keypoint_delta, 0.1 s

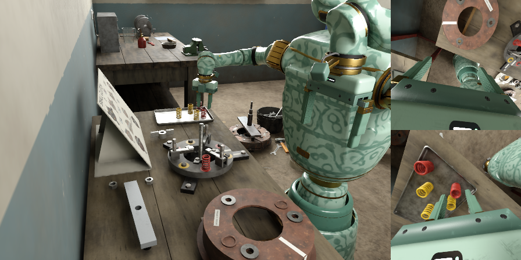R 50 512 1314, -1 100 1, 91 2 -42, 44. L 278 260 545, 0 100 0, -45 0 90, 110. Base. Camera 582, 1 44 90, 100 -2 0

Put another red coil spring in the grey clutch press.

R500523500499501500499501500 L500500500
